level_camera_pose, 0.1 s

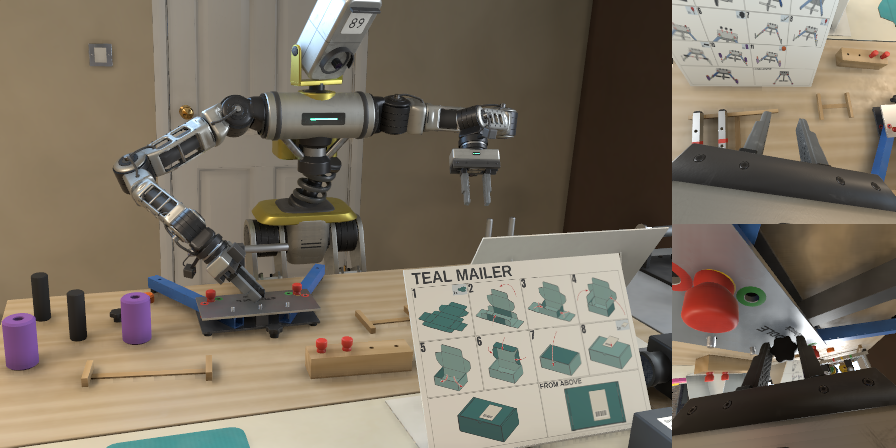R -155 610 1504, 71 71 -2, 3 0 100, 34. L 345 417 1649, 3 81 -59, -100 1 -5, 36. Base. Camera 670, 1 28 96, 100 -4 0
R461653626571571498503500600034 L586604662503581441400501495036 B500500500

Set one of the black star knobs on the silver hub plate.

R461652626571571498503500600030
